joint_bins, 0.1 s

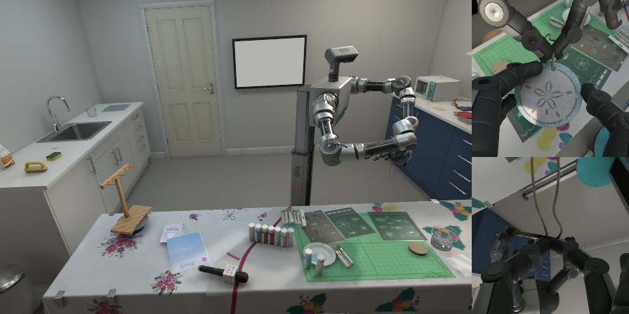R joints 37 60 -25 98 -83 99 20, 477 -329 381, -7 49 -87, -99 -13 0, 0, tips 0 -9 145, 23 88 140, 0 4 146, -23 88 140. L joints 99 -7 -130 82 15 16 167, 487 -286 356, -13 -78 -61, -97 22 -6, 78, tips 0 43 145, 23 -17 147, 0 -53 147, -23 -45 148. Torso joints 828. Base. Camera 494 -1879 1081, -49 75 -44, 85 52 -5

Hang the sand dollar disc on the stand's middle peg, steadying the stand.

128 128 128 128 128 128 128 35 128 127 128 128 131 126 128 130 128 128 131 126 128 128 128 128 128 128 128 127 128 128 128 128 128 128 128 128 128 128 128 128 128 128 128 128
